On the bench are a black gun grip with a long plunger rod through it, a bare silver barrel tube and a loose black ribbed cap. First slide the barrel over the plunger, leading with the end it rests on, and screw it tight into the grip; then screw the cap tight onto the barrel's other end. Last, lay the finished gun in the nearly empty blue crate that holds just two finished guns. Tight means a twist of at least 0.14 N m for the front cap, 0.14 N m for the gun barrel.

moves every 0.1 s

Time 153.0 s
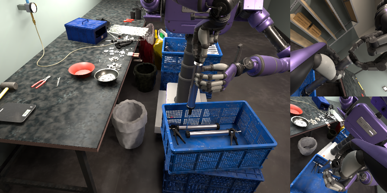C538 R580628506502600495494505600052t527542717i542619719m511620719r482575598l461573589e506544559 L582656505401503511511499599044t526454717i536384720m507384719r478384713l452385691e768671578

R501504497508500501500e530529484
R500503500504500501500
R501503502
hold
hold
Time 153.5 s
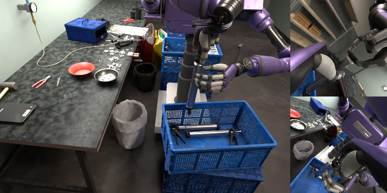C538 R580629505502600504495496600052t527542717i542619719m511620719r482575598l461573589e511549556 L582656505401503512512499599044t525454717i536384720m506384719r478384713l452385691e768671578

hold
R499504502
R499506502
R500507502500500501500
R500499503500500500500 L500499501t504472493r500505499
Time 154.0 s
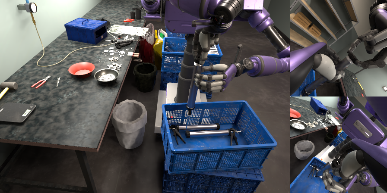C538 R580630505501600503495497600052t527542717i542619719m511620719r482575598l461573589e511549556 L582656505401503512512499599044t524454717i536384720m506384719r478384713l452385691e768671578

R500498502
hold
hold
hold
hold
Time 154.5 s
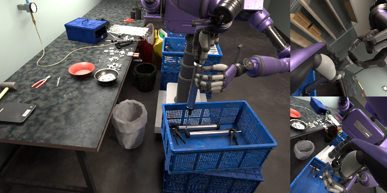C538 R580630505501600503495497600052t527542717i542619719m511620719r482575598l461573589e510549556 L582656505401503512512499599044t524454717i536384720m507384719r478384713l452385691e768672578

R500497503496500501500
R500495505493500501500
R500494509490500500500
R500495511488500499500e487486508
R498497509489500499500e486491506
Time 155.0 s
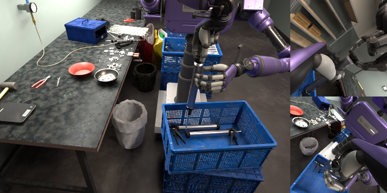C538 R580629507500599488495512599052t527542717i542619719m511620719r482575598l461573589e504540561 L582656505401503512512499599044t524454717i536384720m507384719r478384713l452385691e768672578

R499499507492500498500e487503500
R500501504497500498500e493515493
R499502502e500522488
R500501501e505520488
R501500501e508516490
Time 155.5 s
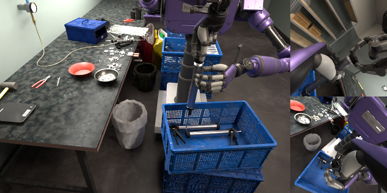C538 R580630508501598480495520598052t527542717i542619719m511620719r482575598l461573589e497539563 L582656505401503512512499599044t524454717i536384720m507384719r478384713l452385691e768672578

R501499500e509514491
R500500499
R500500498
R500499499 L500498502
R501498499t502529493m499486495
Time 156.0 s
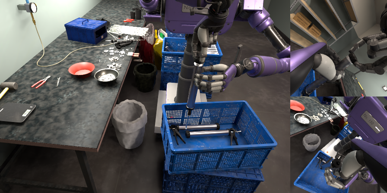C538 R580630506501598481495519598052t527542717i542619719m511620719r482575598l461573589e498541562 L582656505401503512512499599044t524454717i536384720m507384719r478384713l452385691e768672578

R501499500
hold
R500499501499500500500
hold
hold
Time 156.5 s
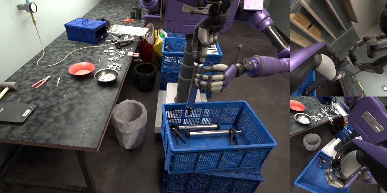C538 R580630506501598480495520598052t526542717i542619719m511620719r482575598l461573589e498541562 L582656505401503512512499599044t525454717i536384720m507384719r478385713l452385691e768672578

hold
hold
hold
hold
R500500501501500500500
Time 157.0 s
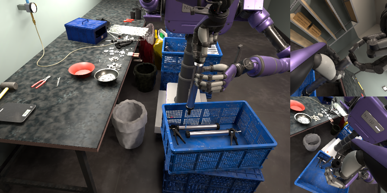C538 R580630506501598480495520598052t526542717i542619719m511620719r482575598l461573589e498541562 L582656505401503512512499599044t525454717i536384720m507384719r478385713l452385691e768672578

R500500500502500499500
R501500499504500499500
R501500499506500500500 Lt503472493r501506498
R501500499506500501500
R501501498506500501500
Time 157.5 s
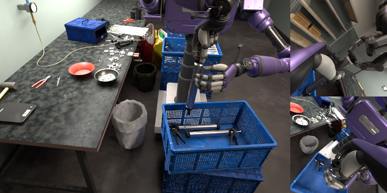C538 R580630505502599490495510599052t526542717i542619719m511620719r482575598l461573589e502546558 L582656505401503512512499599044t524454717i536384720m507384719r478385713l452385691e768672578

R501501499506500501500e525520488
R501501499505500501500
R501501499504500501500
R501502500504500501500
R500502500504500501500e525515493
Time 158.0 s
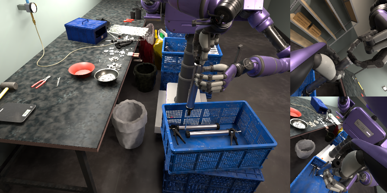C538 R580630505501600502495498600052t526542717i542619719m511620719r482575598l461573589e509552555 L582656505401503512512499599044t524454717i536384720m507384719r478385713l452385691e768672579

R500502500502500501500e524509495
R501502502500500501500e519509495
R501502503
R500503503
R500503503498500500500
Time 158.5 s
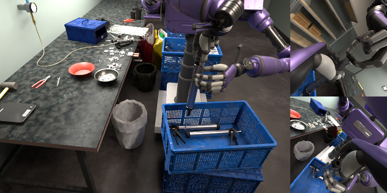C538 R580632505500600505495495600052t526542717i542619719m511620719r482575598l461573589e512551555 L582656505401503512512499599044t524454717i536384719m507384719r478385713l452385691e768672578

R500504503
R500503504499500499500
R500504503499500499500
R500504503
R500499503500500500500 L500498502
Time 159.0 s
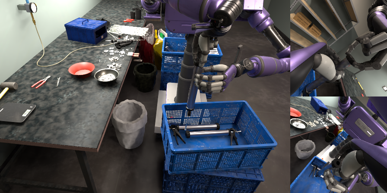C538 R580634505501600502495498600052t526542717i542619719m511620719r482575598l461573589e510551555 L582657505401503512512499599044t523455717i536385719m507384719r478384713l452385691e768672579

R500498501
hold
L500499501t505471492i500515496r501505499
R500500502
hold
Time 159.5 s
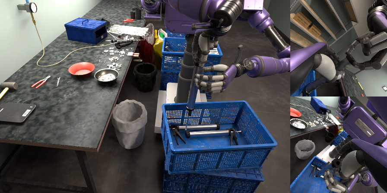C538 R580634505501600502495498600052t526542717i542619719m511620719r482575598l461573589e510551555 L582657505401503512512499599044t524454717i536384719m507384719r478384713l452385691e768672579

hold
hold
R501500501501511500500
R501500502501523501500t501529493e485526491
R499500502501530500500e468535490
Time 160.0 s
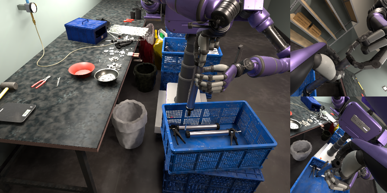C538 R580634505499600502512498599052t526542717i542619719m511620719r482575598l461573589e505553555 L582657505401503512512499599044t524455717i536385719m507384719r479384714l452385691e768672579

R498500502500534499500e456536493
R499499502500537498500 L499498502
R499498502501540497500e450511508
R499498502501544497500e446501516
R499499501500546497500e445495522
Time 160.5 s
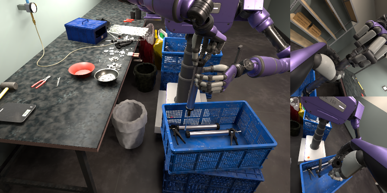C538 R580634505496600503576501565051t525542717i542619719m511620719r482575598l461573589e477555561 L582657505401503512512499599044t523454717i536384719m507384719r479384714l452385691e768672579

R499498501499546497500e448488528
R499497502498545497500e455482531
R499497502498540497500e467478530
R499498502498535497500
R500499502498532498500e493471525
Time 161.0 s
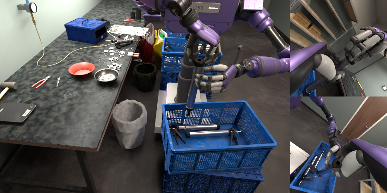C538 R580634505499600505599502488051t525542717i542619719m511620719r482575598l461573589e459537580 L582657505401502512512499599044t524454717i536384720m507384719r479384714l452385691e768672579

R500499502498529499500
R500498503497525500500
R500498502497524501500t504529493i498485497e517472514
R500499502498524501500e522474511
R501499502498523501500e532471512
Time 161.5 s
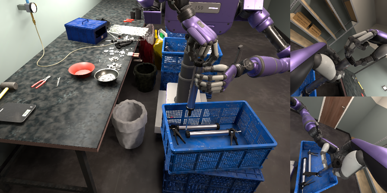C538 R580634505501600505579502439051t525542717i542619720m511620719r482575598l461573589e466514596 L582657505401503512512499599044t524454717i536384720m507384719r479384713l452385691e768671579

R501499502498523502500e542468513
R502499502498523503500e552467514 Lt506471492
R501498502498524503500e560469514
R501499502499524503500e564473514
R501499502499524503500e566478512
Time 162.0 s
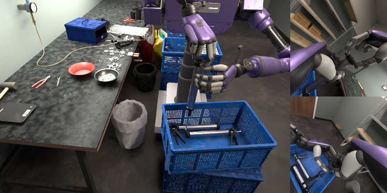C538 R581634505503600504543503410051t525542717i542619720m511620719r482575598l461573589e493493610 L582657505401503512512499599044t524454717i536384720m507384719r479384713l452385691e768672579

R501500502499525504500e563486508
R501499502499526504500e555493502
R501500502499527504500e544501494
R500500501499532504500e533508482
R500500501500536503500e521517467
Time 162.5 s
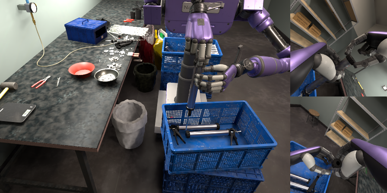C538 R580634505502600503489503401051t525542717i542619720m511620719r482575598l461573589e519487618 L582657505401503512512499599044t524454717i536384720m507384719r479385713l452385691e768672579

R502500501500538503500e513524455
R502501501501539503500e509532443
R501501501502538503500e507538439
R501500500503535502500e505541439
R501501501503530502500e503542443
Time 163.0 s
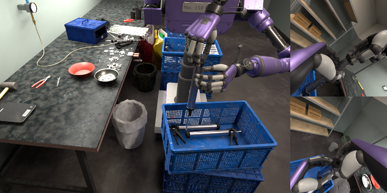C538 R581634505501600500424501435052t525542717i542619720m511621719r482575598l461573589e525498599 L582657505401503512512499599044t525454717i536384720m507384719r479384713l452385691e768672579

R501501501503526501500e502541448
R500501502503517501500t505529493e500533461
hold
hold
hold
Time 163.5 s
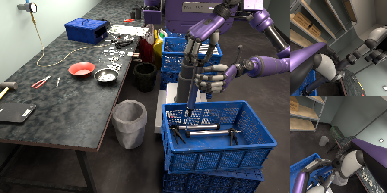C538 R580634505500600503409501458052t527542717i542619720m511620719r482575598l461573589e526506587 L582657505401503512512499599044t524454717i536384719m507384719r479384713l452385691e768672579

hold
Rt502523495i498487497m500489497
R501499502500500500500t501509499i499495499m500496499
Rt500499500i500501500m500501500l500500501
Rt500498500i500502500m500502500l500500501
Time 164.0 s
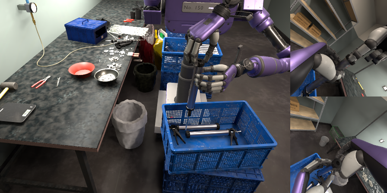C538 R581634505500600503410501457054t527540718i542620720m511621719r482575598l461573589e526506587 L582657505401503512512499599044t524454717i536384719m507384719r479384713l452385691e768672579

Rt500497500i500503500m500503500l501500500
Rt500496500i500504500m500504500l501500500
Rt500493500i500510500m500508500r500500505l501499503
Rt500496500i500509499m500506500r500496510l502495506
Ri500504499m500503500r501498506l501496510
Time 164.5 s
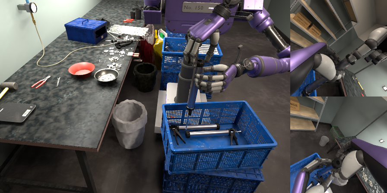C538 R581634505500600503410501457070t527534718i542630720m511630719r482574603l461571593e526507587 L582657505401503512512499599044t525454717i536384720m507384719r479385713l452385691e768672579

Rr501495507l500499505
Rr501497506l500500503
Rl501500503
Rr499500504l501500503
Ri500499500r499501503l501500503
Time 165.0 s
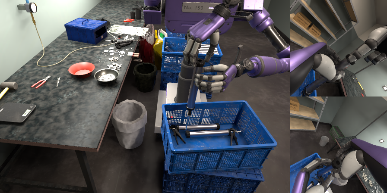C538 R581634505500600503410501457070t527534718i542630719m511630719r483569613l462569601e526507587 L582657505401503512512499599044t525454717i536384720m507384719r479385713l452385691e768672579

Rr499501503l501500503
hold
Rl501499502
R500499501
R500499500
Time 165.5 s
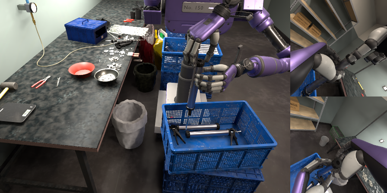C538 R581634505500600503410501457070t527534718i542629719m511630719r483570616l463568604e526507587 L582657505401503512512499599044t525454717i536384720m507384719r479385713l452385691e768672579

hold
hold
hold
R500499502500489499500e477515483
R500499502500477499500e452522475
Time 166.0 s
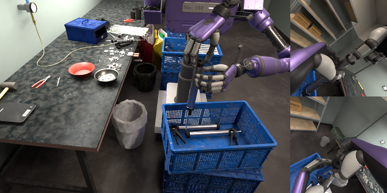C538 R581634505500600503413502451070t527534718i542629719m511630719r483570616l463568604e522508586 L582657505401503512512499599044t525454717i536384720m507384719r479385713l452385691e768672579

R499500502500470499500e437531471
R499500502500467498500e432532475
R501500503500464497500
R501499503500461496500
R499499503500459496500e433527499
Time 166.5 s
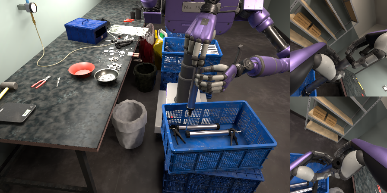C538 R581634505498600503463502407070t527534718i542629719m511630719r483570616l463568604e488517581 L582657505401503512512499599044t525454717i536384720m507384719r479385713l452385691e768672579

R499499502500459496500
R500498502500462496500e439537498
R500498502500466496500
R500498502500469496500e455539496
R499499502500471496500
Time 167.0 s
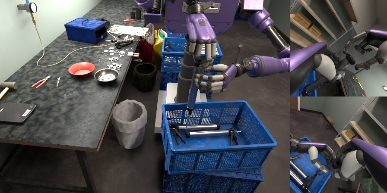C538 R581634505497600503534504406070t527534718i542629719m511630719r483570616l463568604e460531584 L582657505401503512512499599044t525454717i536384720m507384719r479385713l452385691e768672579

R499498502500474495500
R499499501500475496500e474540491
R500499501500475496500
R501499501501475497500
R500499501501475497500e491543483
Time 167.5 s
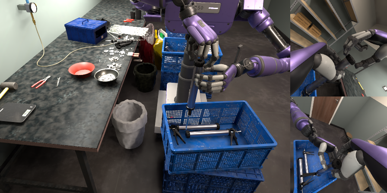C538 R580634505498600502577503436069t527534718i542629719m511630719r483570616l463568604e447548581 L582657505401503511511499599044t525454717i536384720m507384719r479385713l452385691e768672579

R500499501501475497500
R500499501501476497500
R500500501501475498500
R500501501501472498500e516540474
R501500502502470499500
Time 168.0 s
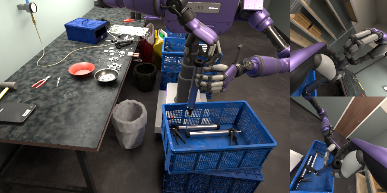C538 R580634505500600501599500484069t527534718i542629719m511630719r483570616l463568604e446567573 L582657505401503511511499599044t525454717i536384720m507384719r479385713l452385691e768672579

R501499502502469499500
R502500501502466499500e541529468
R501501501501462500500
R502500501501459501500e565518464
R503500501501456502500
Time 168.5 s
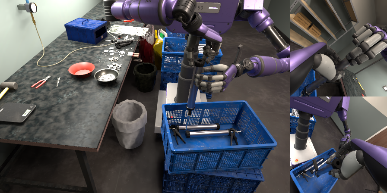C538 R580634505504600501585496552069t527534718i542629719m511630719r483570616l463568604e464580559 L582657505401503511511499599044t525454717i536384720m507384719r479385713l452385691e768672579

R503500502501456503500e581500470
R503501503500458504500e579491477
R503499502499465504500
R502498502499473504500
R502500502499477504500e550485494
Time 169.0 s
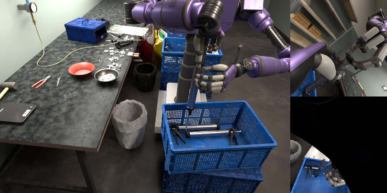C538 R580634505505600503528495596069t527534718i542629719m511630719r483570616l463568604e492580549 L582657505401503512512499599044t525454717i536384720m507384719r479385713l452385691e768672579

R502501502499477504500e550461501
R502498503498478503500e549449506
R502496502498483502500e544460507 Lm501506498r499505498
R500496501498492502500e530483503
R499498501498498502500
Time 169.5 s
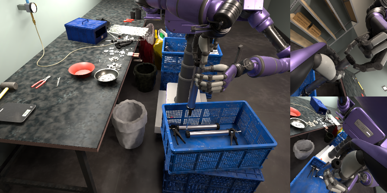C538 R580634505502600504494496600069t527534718i542629719m511630719r483570616l463568604e507559552 L582657505401503512512499599044t525454717i536384720m507384719r478385713l452385691e768672579

hold
hold
hold
Rt499503500i500498500m500498500
Rt499511500i500490500m500489500
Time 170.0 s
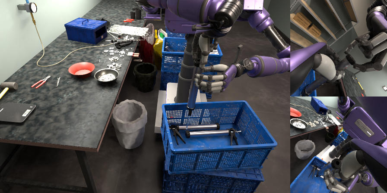C538 R580634505501600503494497600069t527534718i542629719m511629719r483570616l463568604e508558553 L582657505401503512512499599044t525454717i536384720m507384719r478385713l452385691e768672579

Rt500512500i500489500m500488500
Rt500511500i500489500m500489500
Rt501503499i499501500m500501499r500500499l500500499
Rt501515496i499497498m499497497r500501495l500501496
Rt502526493i498492497m499492496r500500495l501501495
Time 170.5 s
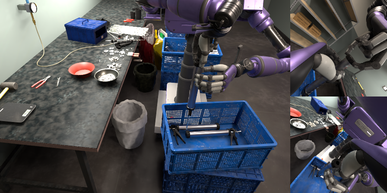C538 R580634505501600503494497600054t526542718i542622719m511622719r483570614l463568603e508558553 L582657505401503512512499599044t525454717i536384720m507384719r477385713l452385691e768672579

Rt502526493i498488497m499489496r500500495l502501496
Rt502527494i498485497m500486496r500500495l501501496
Rt502526494r500501495l501501496
Rr500501495l500501496
Rr500501495l500501496
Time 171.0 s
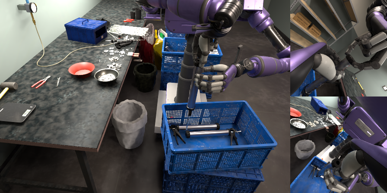C538 R580634505501600503494497600051t526544717i541622719m511620719r483571606l463570595e508558553 L582657505401503512512499599044t525454717i536384720m507384719r477385713l452385691e768672579

hold
R500499502500501500500r499501495l500501496
R500499502500509500500
R500499502500520501500r499502497l500501497e493510497
R499499502500528501500 Lt504471492r501504499
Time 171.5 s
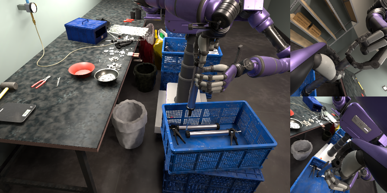C538 R580635505499600502509498600051t526543717i541622719m511620719r482572600l462572590e504557553 L582657505401503512512499599044t525454717i536384720m507384719r477385713l452385691e768672579

R500499502500533499500r500503498l500501499e467516499
R499499502500537498500
R498499502500540498500e447523504
R498497502500543498500
R499498502500545497500e443503519
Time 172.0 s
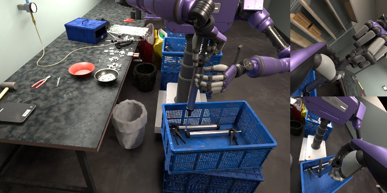C538 R580635505496600502574501568051t526543717i541622719m511620718r483574598l461573589e478559559 L582657505401503512512499599044t523454717i536384719m507383719r478383713l452385691e768672579

R499497502500545496500
R499497502499544496500e453486529
R499498502498541497500
R499497502498536497500e476478526
R500497502498532498500
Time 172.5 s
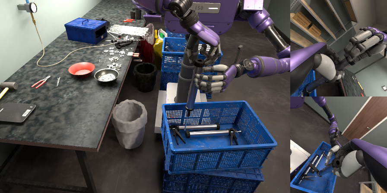C538 R580635505498600504600502492051t526543717i541621719m511620718r483574598l461573589e457542577 L582657505401502512512499599044t524454717i536384720m507383719r478383713l452385691e768672579

R500498502498530498500e500467522
R501498503498526499500
R501498503498524500500
R501499502498523501500e526465515
R501498501498523502500e531467514
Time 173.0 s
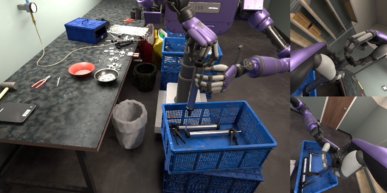C538 R580635505501600505582502443051t526543717i541621719m511620718r483574598l461573589e463518593 L582657505401503512512499599044t524454717i536384720m507383719r478384713l452385691e768672579

R501498502498523502500e539467513
R502498502498523502500e550463515 Lt506471492m500507498r501506498
R502498502498523502500e559464516
R502498502498523503500e563470515
R501499502498523503500e564476513
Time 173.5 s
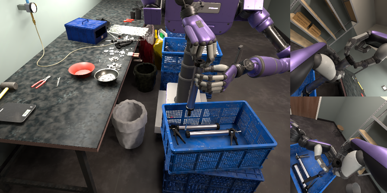C538 R581635505503600505547503412051t525543717i541621719m511620718r483574598l461573589e489495608 L582657505401502512512499599044t524454717i536384720m507384719r478384713l452385691e768672579

R501498501499524503500e563483509
R501498501499525504500e557490503
R501499501499526504500e547498497
R501499501499529503500e537505488
R501500501499533503500e525513475
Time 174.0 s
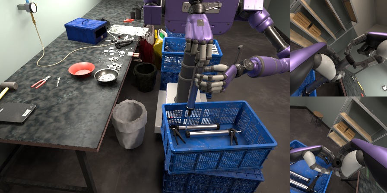C538 R580635505502600504497504400051t525543717i541621719m511620719r483574598l461573589e516487617 L582657505401502512512499599044t525454717i536384720m507384719r479384713l452385691e768672579

R502499500500537503500e517520461
R502500500501539503500e512528449 Lr500504499
R502500499501538503500e508535441
R501500500502536503500e506540439
R501500500502533502500e505543441
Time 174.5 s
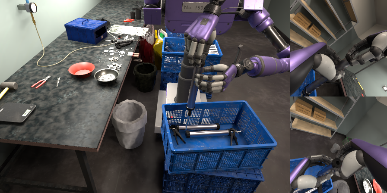C538 R580635505501600501430502429051t525543717i541621719m511620719r483574598l461573589e523497600 L582657505401503512512499599044t525454717i536384720m507384719r478384713l452385691e768672579

R501500500502529502500e503543446
R501500500502523501500e502539454
R500500500502512501500
hold
R500498502
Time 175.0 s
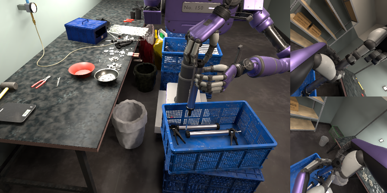C538 R581635505500600503409501458051t525543717i541621719m511620719r483574598l461573589e525508586 L582657505401503512512499599044t525454717i536384720m507384719r478384713l452385691e768672579

hold
hold
R501499501500500500500
Rt501521496i499489498m500491498
Rt500507499i500496499m500497499
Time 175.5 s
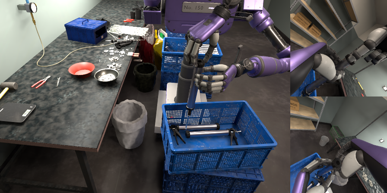C538 R581635505500600503409502458051t526543717i541621719m511621719r483574598l461573589e525508586 L582657505401503512512499599044t525454717i536384720m507384719r478384713l452385691e768672579

Rt500499500i500501500m500501500
Rt500498500i500502500m500502500
Rt500497500i499503500m500503500
Rt500496500i500504500m500504500
Rt501493500i500507500m500507500r500499503l501496504
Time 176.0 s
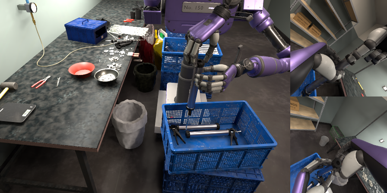C538 R581635505500600503409501457059t525539718i541625719m511624719r483574598l461573589e525508586 L582657505401503512512499599044t525454717i536384720m507384719r478384713l452385691e768672579

Ri500504500r500497511l501498505
Rt501497500m500503500r500499509l501497510
Rr500499505
Rr500500504l500499504
Rl500500503
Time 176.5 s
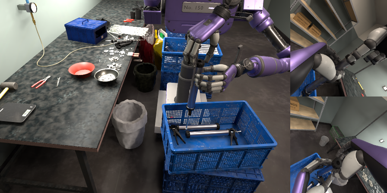C538 R581635505500600503410501457069t526534718i541629719m511630719r483572609l462569599e525508586 L582657505401503512512499599044t525454717i536384720m507384719r478384713l452385691e768672579

Rr500500504l501500503
Rr500500504l501500503
Rl501500503
R500499502500498500500r500499502e495512487
R500499502500489499500r500499502l501499501e475516482
